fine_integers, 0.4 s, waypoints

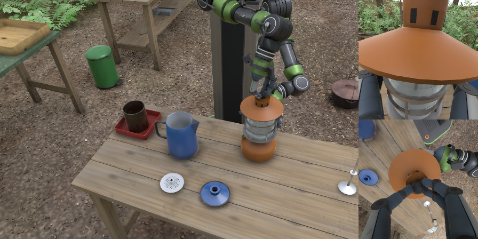R 503 240 304, -11 6 -99, -85 51 13, 17, tips 0 -18 144, 12 16 146, -12 17 146. L 498 241 184, 97 -21 -9, -21 -98 0, 126, tips 0 75 145, 12 -74 146, -12 -74 147. Base. Camera 1415 343 1002, -67 -33 -66, -35 93 -11
50343,24041,30424,15118,-26694,-1703,1744,0,-1816,14394,1152,1616,14581,-1151,1661,14595,49844,24089,18372,22036,-2340,20172,12610,0,7535,14528,1152,-7427,14640,-1151,-7382,14669,0,0,0

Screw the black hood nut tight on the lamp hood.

50183,23936,30316,672,-31297,-1902,244,0,508,13292,1151,-276,13800,-1152,-267,13760,49830,24104,18379,22033,-2340,20174,12559,0,7482,14511,1151,-7407,14618,-1151,-7405,14613,4,2,-1
